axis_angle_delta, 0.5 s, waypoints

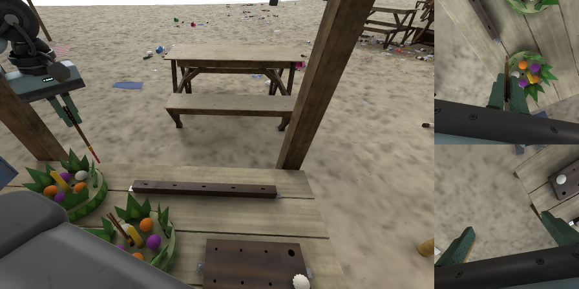R 325 -327 336, 0 0 -100, 0 100 0, 110. L 367 500 309, 0 0 -100, -92 39 0, 9. Base. Head 23 42. Camera 153 32 570, 68 29 -67, 39 -92 0

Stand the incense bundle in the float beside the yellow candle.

right position: 0.0 0.0 0.0
left position: -4.5 10.4 -3.7; rotation: 0.00 0.00 -1.00 10.5; gripper: 0.6
